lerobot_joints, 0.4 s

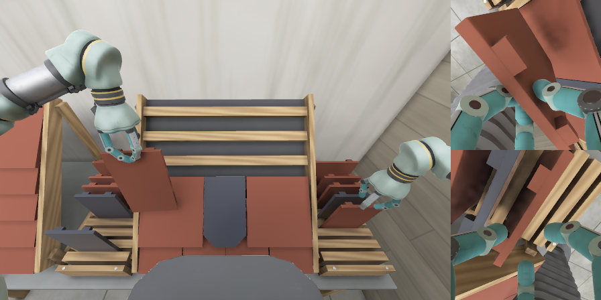R joints 74 79 -84 98 -124 97 -11, 409 -510 1017, 0 0 -100, -100 -1 0, 41, tips 0 -29 147, 25 14 147, -25 14 147. L joints 101 48 -80 104 -127 146 2, 427 261 1228, -19 0 -98, 98 -1 -19, 5, tips 0 16 146, 3 -6 145, -7 -6 143. Torso joints 499. Base. Head 0 42. Camera 111 -2 1541, 74 0 -67, 0 -100 0
{"right_j1.pos": 74.1, "right_j2.pos": 79.3, "right_j3.pos": -83.7, "right_j4.pos": 98.1, "right_j5.pos": -123.7, "right_j6.pos": 97.1, "right_j7.pos": -11.0, "right_grip.pos": 29, "right_thumb_x.pos": 0.0, "right_thumb_y.pos": -28.7, "right_thumb_z.pos": 146.6, "right_index_x.pos": 24.9, "right_index_y.pos": 14.0, "right_index_z.pos": 146.7, "right_middle_x.pos": -24.5, "right_middle_y.pos": 14.4, "right_middle_z.pos": 146.7, "left_j1.pos": 100.9, "left_j2.pos": 48.5, "left_j3.pos": -79.7, "left_j4.pos": 103.9, "left_j5.pos": -126.6, "left_j6.pos": 145.5, "left_j7.pos": 2.4, "left_grip.pos": 4, "left_thumb_x.pos": 0.0, "left_thumb_y.pos": 15.9, "left_thumb_z.pos": 146.1, "left_index_x.pos": 3.1, "left_index_y.pos": -5.9, "left_index_z.pos": 145.5, "left_middle_x.pos": -6.9, "left_middle_y.pos": -5.6, "left_middle_z.pos": 143.5, "t1.pos": 499.3, "forward.pos": 0.0, "left.pos": 0.0, "turn_left.pos": 0.0, "pan.pos": 0.1, "tilt.pos": 42.1}

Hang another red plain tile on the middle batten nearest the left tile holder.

{"right_j1.pos": 73.1, "right_j2.pos": 79.5, "right_j3.pos": -84.0, "right_j4.pos": 96.0, "right_j5.pos": -123.1, "right_j6.pos": 95.2, "right_j7.pos": -12.2, "right_grip.pos": 29, "right_thumb_x.pos": 0.0, "right_thumb_y.pos": -29.1, "right_thumb_z.pos": 146.8, "right_index_x.pos": 24.8, "right_index_y.pos": 13.8, "right_index_z.pos": 146.8, "right_middle_x.pos": -24.2, "right_middle_y.pos": 14.3, "right_middle_z.pos": 146.3, "left_j1.pos": 100.9, "left_j2.pos": 46.4, "left_j3.pos": -79.6, "left_j4.pos": 103.1, "left_j5.pos": -125.4, "left_j6.pos": 145.3, "left_j7.pos": 4.2, "left_grip.pos": 18, "left_thumb_x.pos": 0.0, "left_thumb_y.pos": -11.4, "left_thumb_z.pos": 128.8, "left_index_x.pos": -25.4, "left_index_y.pos": 14.4, "left_index_z.pos": 117.2, "left_middle_x.pos": 19.1, "left_middle_y.pos": 11.1, "left_middle_z.pos": 120.5, "t1.pos": 498.9, "forward.pos": 0.1, "left.pos": 0.0, "turn_left.pos": 0.0, "pan.pos": 0.2, "tilt.pos": 42.1}
